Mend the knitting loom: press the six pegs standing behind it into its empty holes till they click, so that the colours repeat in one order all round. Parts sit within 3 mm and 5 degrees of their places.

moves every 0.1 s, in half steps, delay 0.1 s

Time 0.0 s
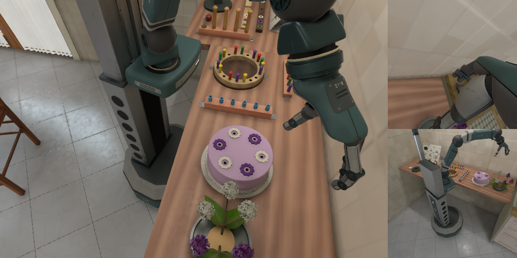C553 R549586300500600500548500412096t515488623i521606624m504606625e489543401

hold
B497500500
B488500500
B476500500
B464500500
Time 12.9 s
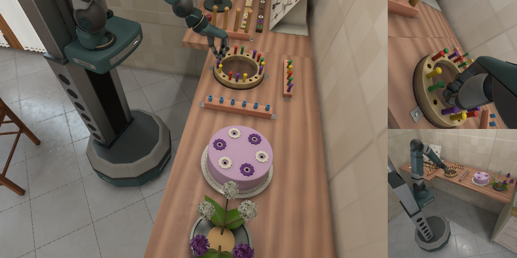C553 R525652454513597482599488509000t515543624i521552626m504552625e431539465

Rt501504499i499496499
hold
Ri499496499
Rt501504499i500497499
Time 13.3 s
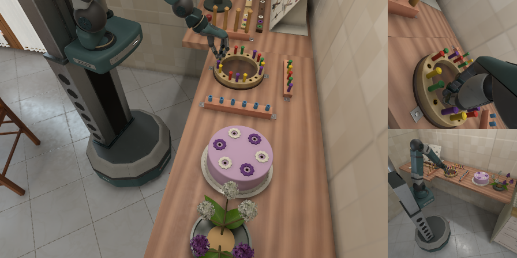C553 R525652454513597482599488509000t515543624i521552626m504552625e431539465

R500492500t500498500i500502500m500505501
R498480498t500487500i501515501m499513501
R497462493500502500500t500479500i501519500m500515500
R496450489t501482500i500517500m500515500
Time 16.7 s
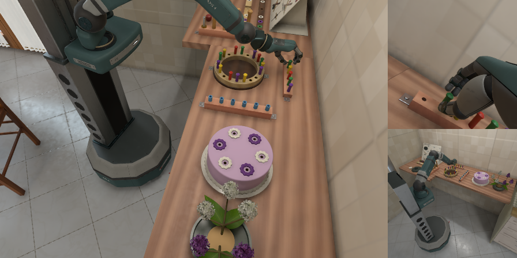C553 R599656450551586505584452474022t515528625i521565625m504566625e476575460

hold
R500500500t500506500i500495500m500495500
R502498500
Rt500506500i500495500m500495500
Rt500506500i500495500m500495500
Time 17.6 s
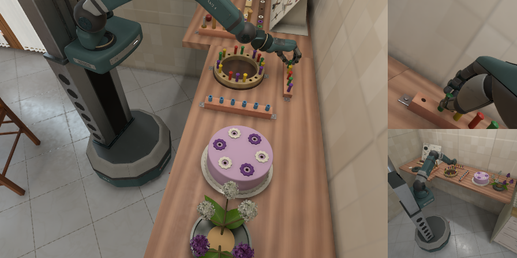C553 R599656450551586505584452474010t515534626i522559626m504558626e475574460

R491436496t501514495i499493497m500499498
R470432484500502500500t500510497m500497499
R446438472500506500500i500495498m500495498
R428456462500508502500
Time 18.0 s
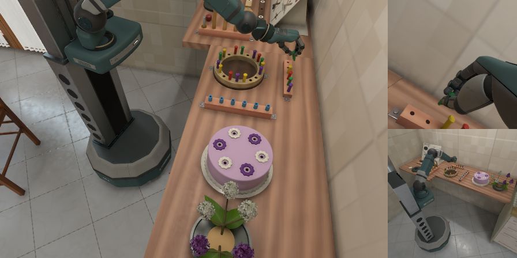C553 R596644449551586504584452474003t516539624i521556625m504559625e470567460

R416474458501508504500t500509497i500494498
R413488456501510506500
R411494453503510507500
R411498451503512507500i499496499m501495498
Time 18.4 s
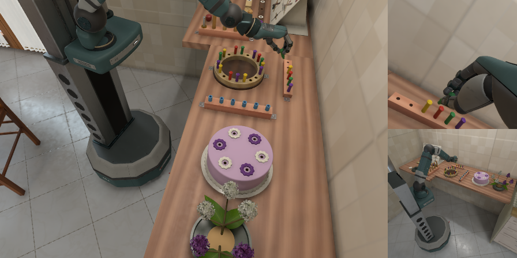C553 R580637440550587502583453469002t516539624i521555624m504558625e458555458

R411502451503512507500
R417512456501512506500
R428526460501510504500
R456542474501506504500
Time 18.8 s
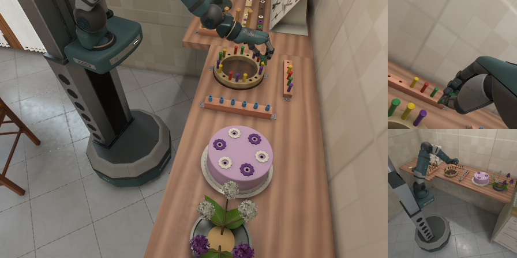C553 R560638430546589499581457460002t516539624i521555625m505558625e446547456

R482550489
R496544497
R498528498500500500500
R498512498
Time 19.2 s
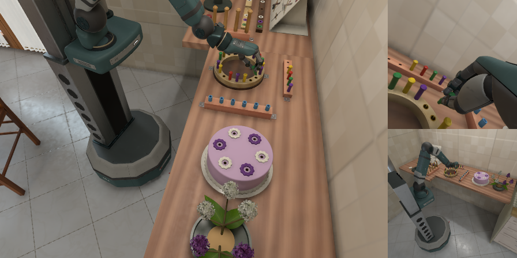C553 R556647428545589499581459459002t516539624i521555625m505558625e449549455

hold
hold
hold
R500486500t499506498i500497499m500496499
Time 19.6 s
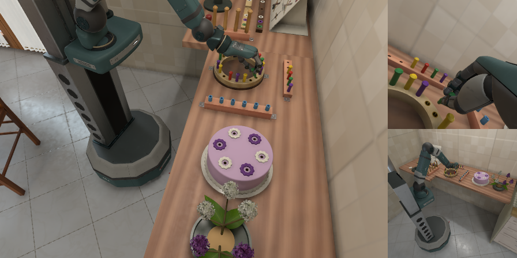C553 R556648428545589499581459458002t516539624i521555625m505558625e450549455

R506472503500498502500t499505498i500498499
R528460513498492510500t499504499i500499500m500497499
R556458527494486519500t499503499
R578468539494482523500
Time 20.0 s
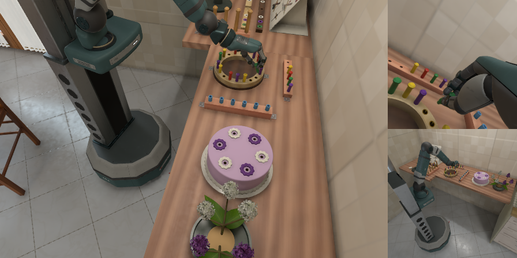C553 R561641430539592499586464463003t515539624i521555625m504558625e449548456

R591484545493480525500t499503499i500499499
R597494550493478525500
R598498553493478525500t499503499i500501500
R596498552494478523500t499502499
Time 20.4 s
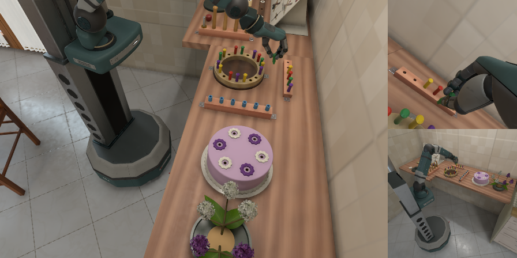C553 R578639439523597499595477477003t515539624i521555625m504558625e458554458

R594500552492478521500
R583518546495482517500i500499500
R568538539496486513500
R540552524497492508500
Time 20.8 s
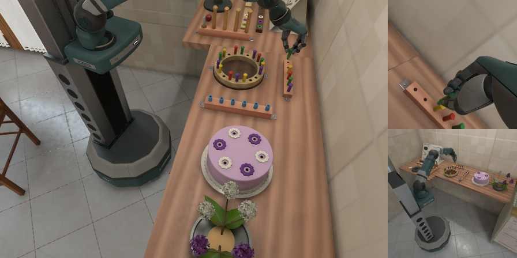C553 R595642449508600496599492491004t515538624i521556625m504558625e474572460

R517554509t500502500i499500500
R502540500500500498500
R500524500
R500512500
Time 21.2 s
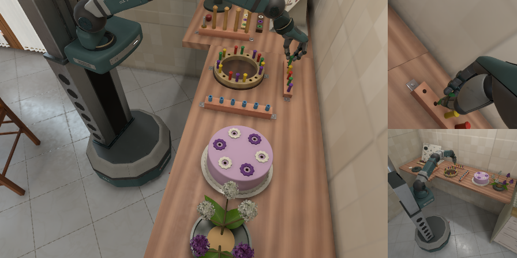C553 R598652451506600496600494494004t515538624i521556625m504558625e480583460

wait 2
R500498500
hold
R500500500502502500500
R502502500504504499500
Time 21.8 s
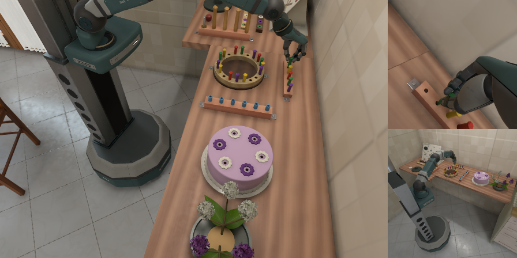C553 R599653451506600496600494494004t515538624i520556625m504558625e481584460

R502506498
R500510498
R498514500
R498514500500500500500
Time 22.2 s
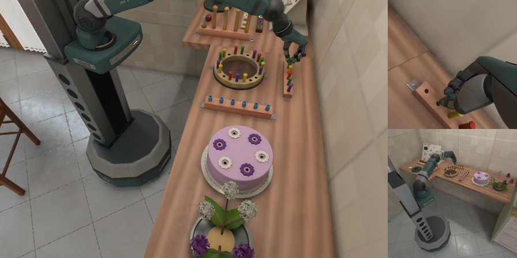C553 R599654451506600497599493492004t515538624i520556625m504558625e481584460

R500508500
hold
hold
R500500500m500498499
Rt500501500m500499500
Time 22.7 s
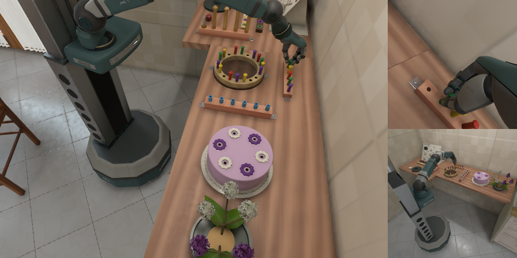C553 R599656451506600497599493492004t515538624i520556625m504558625e481585460

Rt500499500i500501500m500501500
Rt500497500i500504500m500503500
Rt500495500i500506500m500505500
Rt500491500i500509500m500508500
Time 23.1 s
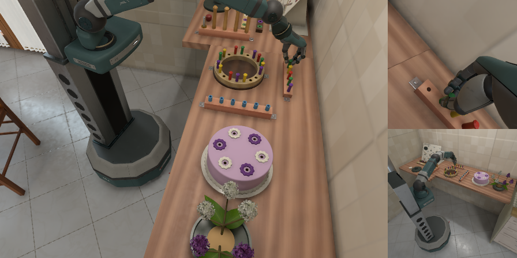C553 R599656451506600497599493492010t515535624i520560625m504561625e481585460

Rt500493500i500506500m500505500
Rt500496500m500502500
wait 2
Ri501500500
R500500500501502496500
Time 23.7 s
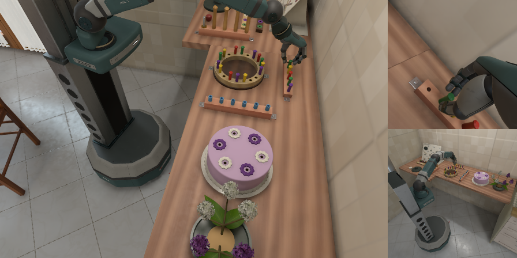C553 R599656451506600497599493492022t515528625i521565625m504566625e481585460

R498500500502504490500
R496500497506508481500
R494498497507512473500
R494500497510512469500
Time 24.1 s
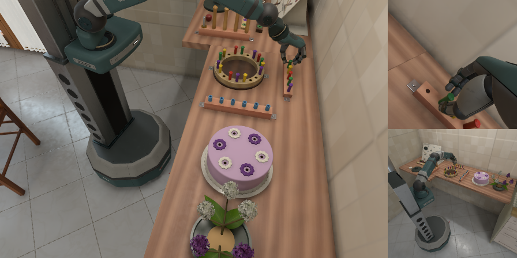C553 R599656450516599499598484487022t515528625i521565625m504565625e479581460

R494500497510512469500
R494500497510510469500
R494500497510510469500
R494502497508508477500
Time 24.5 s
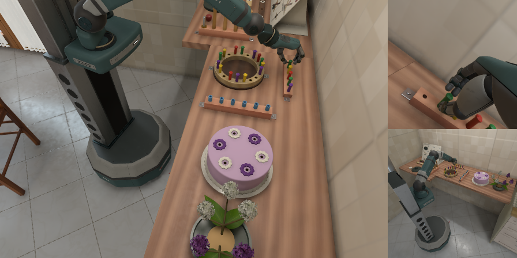C553 R599656450541591504589462476022t515528625i521565625m504565625e476575460

R496500499504504487500
R500500500501502494500
hold
R500500500500500500500
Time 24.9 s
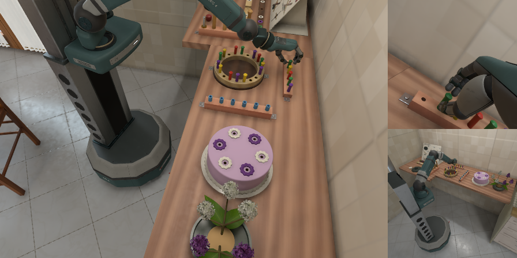C553 R598656450546588506586456474022t515528625i521565625m504565625e475574460

hold
Rt500506500i500496500m500495500
R502500500
Ri500496500m500494500
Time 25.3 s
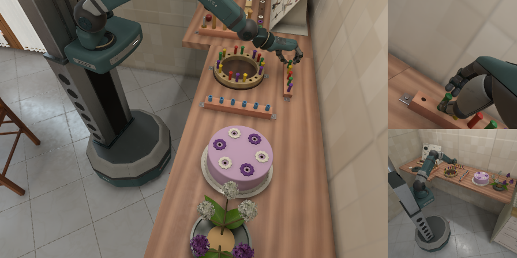C553 R599656450546588506586456474015t515532625i521563625m504562626e475574460

R502500500t500505500i500496500m500494500
R502498500t500505500i500496500m500494500
R500488500t500500499i500495500m500494500
R498474500t500503499i499499500m500499499
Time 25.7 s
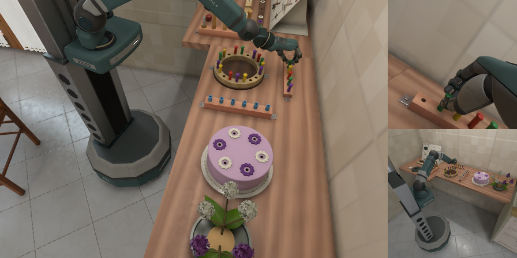C553 R599655450546588506586457474009t515535625i522560626m504557626e475574460

R494448499t501508497i499498498m500499498
R485430493500502500500t501514496i499496498m500499498
R457428478500504500500t501512496i500495498m500497498
R428442462500508500500t500510497i500494498
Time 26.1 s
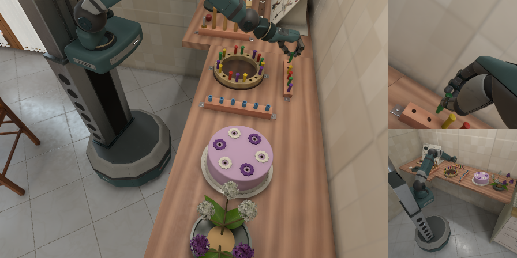C553 R595643448547588505586456473007t516537624i521560625m504557625e469565460

R407464452502510502500
R398480447502512502500
R396492446502512502500
R396498446500512502500
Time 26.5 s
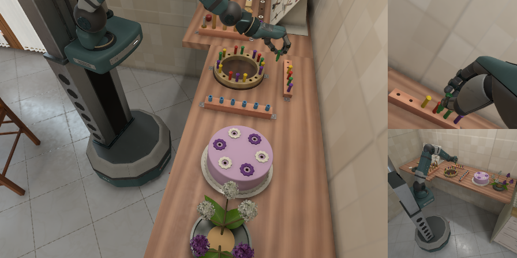C553 R577637439547588503584457467006t515537624i521559625m504557625e458555458

R398506447499512504500
R407518451501512504500
R437538466502510502500
R471554482
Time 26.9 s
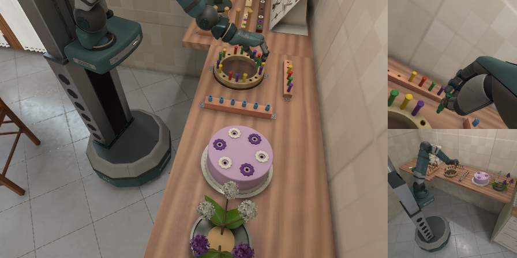C553 R557639429546589499581458459006t515537624i521559625m504557625e446547457

R493548493
R499532496
R498514498
hold
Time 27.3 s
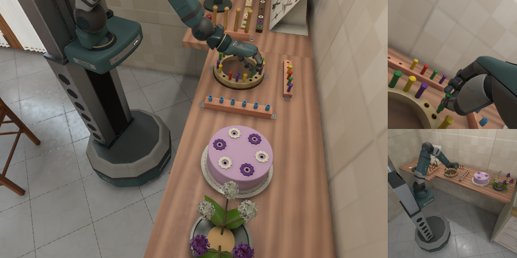C553 R556648428545589499581458458006t515537624i521559625m504557625e449549455

hold
hold
R500502500502502498500
R498506500503502496500
R498508500503502496500
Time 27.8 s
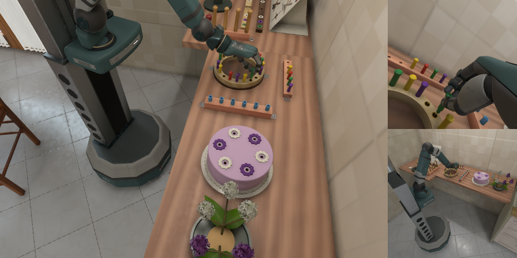C553 R556648428546589499580458457006t515537624i521559625m504557625e450549455

R498508498502502498500
R500510500
R500510500
hold
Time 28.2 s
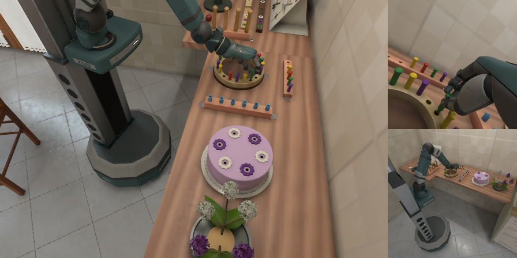C553 R555650428547588500579458456006t515537624i521559625m504557625e451550454

hold
hold
R500508500t500515495i499490497m501495498
R498514502t501521492i499486495m501493497
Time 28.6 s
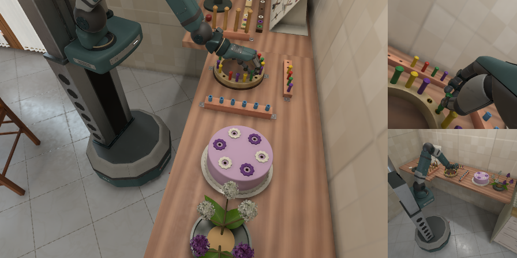C553 R555651428547588500579458456006t515537624i521559625m504557625e452550454

R498520502m501492497
R498526500500500500500t501520492i499485494
R500530500
R502532498i498484494
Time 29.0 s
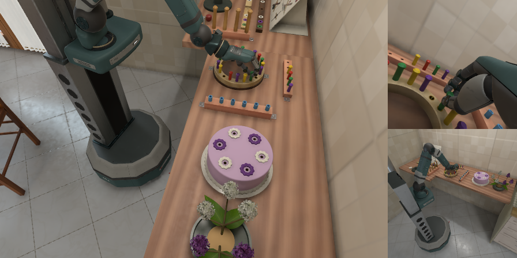C553 R555653428548588500579457456003t516540623i522559625m504557625e453551454

R502528498t500516494i498483493m500492496
R502518498t502517493i498485494
R502510498
R503504496
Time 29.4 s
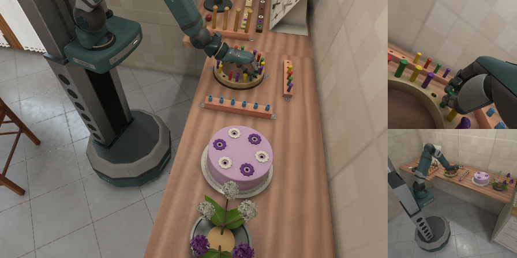C553 R555655428548588500579457456002t516542622i521561625m504557625e454552453

R503504496
hold
R502504498
hold
Rt501513495i500488496m501494498
R500502498t500505498i500496499m500498499
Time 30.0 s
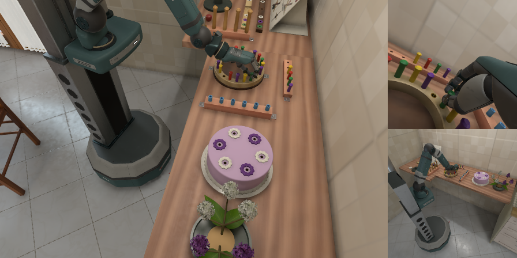C553 R555654428547588500579457456002t516541623i521561625m503557625e454552454

R498500498t500499500i500501500m500501500
R500498498t500497500i499503500m500503500
R500494498t500495500i499504499m500505499
R502484498t499490501i499505499m500508499
R504472501498498502500t499489501i500505499m501508499
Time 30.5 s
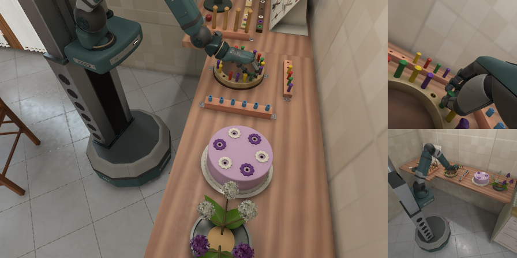C553 R555654428547588500579458456009t516538623i521564626m503560625e453552454

R508460503491492506500t499493501i501500500m501504500
R513456506481486513500m501500501
R526464513476480518500
R537476519474478518500
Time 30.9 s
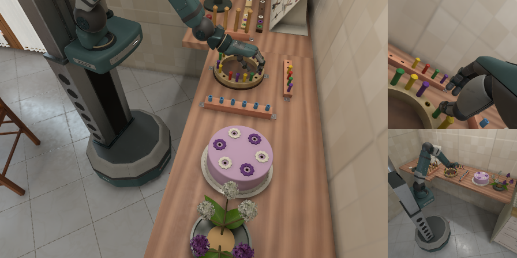C553 R556647428543590496583459463023t515529624i521567625m504566625e449549455

R545490522476476518500
R545498522477476516500
R545502522477476516500
R544504524477476514500
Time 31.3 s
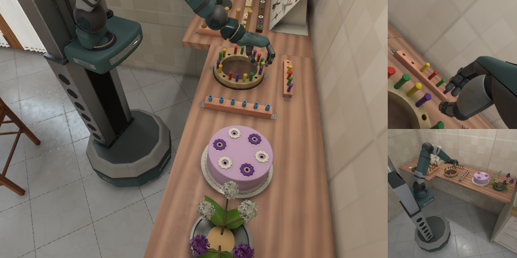C553 R565644433532594485593466488022t515528624i521566625m504565626e454551457

R546504525477474514500
R544504524477474514500
R545504522477474514500
R544504524477474514500
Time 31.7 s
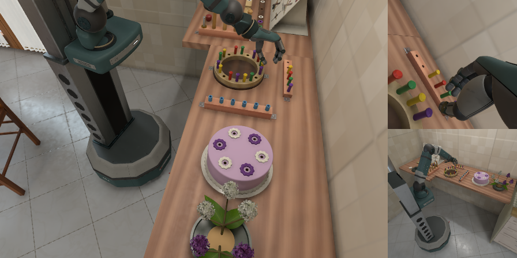C553 R575645437525593474597477510022t515528624i521566625m504565626e460557458

R544504524477474512500
R544506524477474512500
R545508522477474512500
R545512520479474512500
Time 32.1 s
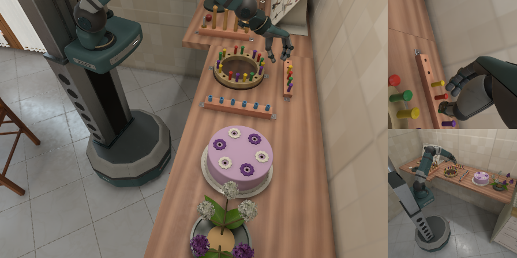C553 R583646441522591464595488529022t515528624i521566625m504565626e466562460

R548518517484478509500
R549526511489486506500
R540534501
R526538491
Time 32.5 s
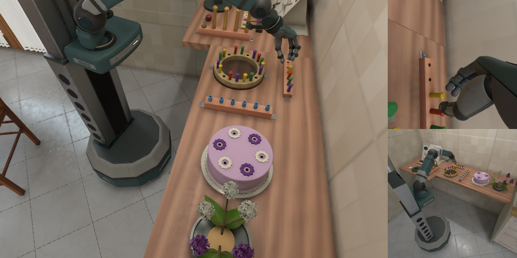C553 R594650444522587456590500544022t515528624i521566625m504565626e476575461

R514530488
R506518491
R503508496500500500500
R500502498
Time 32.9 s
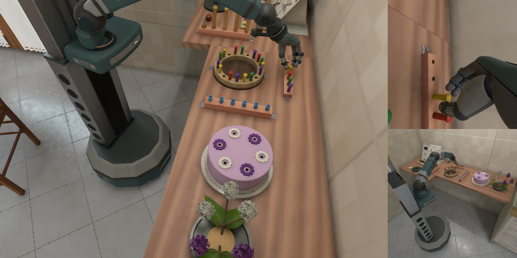C553 R597655442522587456590500544022t515528624i521566625m504565626e478579460

hold
hold
Rt500504501i500496501m500495500
R498500500
Rt500504500i500495500m500494500
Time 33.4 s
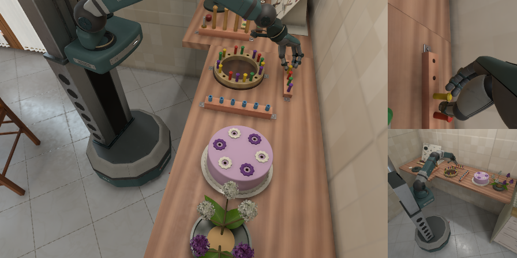C553 R597656442521587456590500544019t515530625i521564626m504563626e478579460

R498498500t500506500i500493500m500494500
R500488500t500506500i500493500m500494500
R500474500i500494500m500494500
R498452502t500503499i499497499m500498499
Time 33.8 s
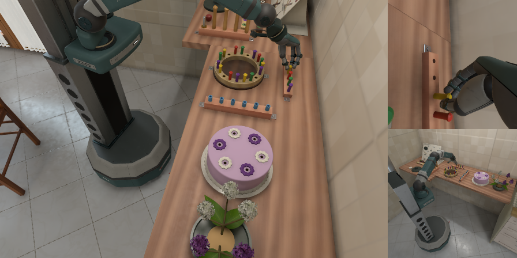C553 R596655442521587456590500544009t515534625i522558626m504557626e478578460

R489434506t500508497i499496498m500498498
R465430522500498500500t501512495i499494497m500497497
R442442540500494500500t501513496i500493497
R424460551500492500500t501511496
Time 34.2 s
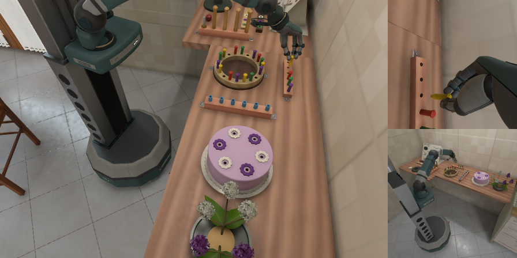C553 R592642445522587456589500545007t515535624i521557626m504557625e470566462

R414478557500492500500
R412492559500492502500
R412496561500492502500
R414500561502490502500
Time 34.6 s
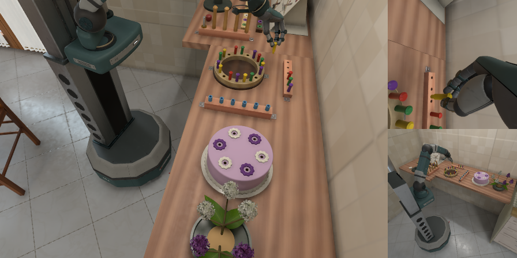C553 R574637456525587457586500550006t515535624i522557625m504557625e456552467

R419506556502492502500
R439522542500494502500
R463538526500496500500
R483538513t501509498i499494498m500497499
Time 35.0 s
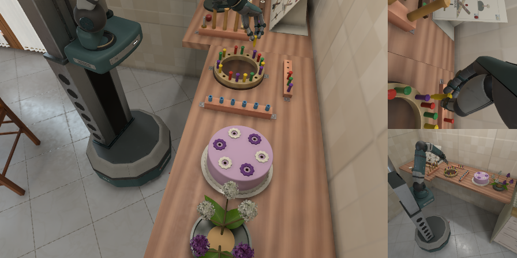C553 R559640466528587459583500555006t515535624i522557625m504557625e448546469

R495526505t500507498i499495498
R500512502500500502500
R500506500
Rt501508498
